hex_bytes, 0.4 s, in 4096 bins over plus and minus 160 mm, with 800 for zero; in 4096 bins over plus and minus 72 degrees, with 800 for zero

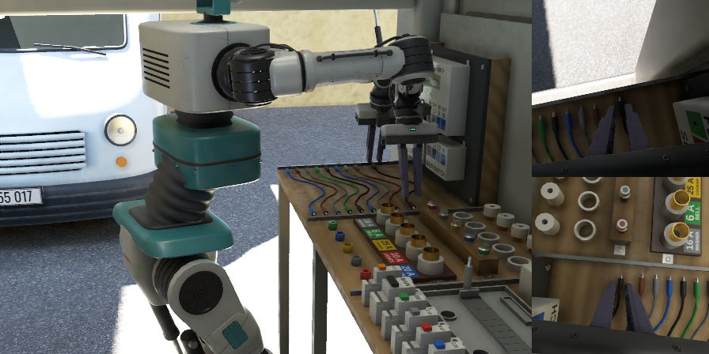R 350 503 1511, 3 96 -28, -100 1 -9, 18. L 311 502 1837, -3 96 28, 100 1 8, 18. Base. Camera 540, 0 29 96, 100 1 0

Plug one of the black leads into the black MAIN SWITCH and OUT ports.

7F18048168028007FADB17F68088148048017F3DB1800800800
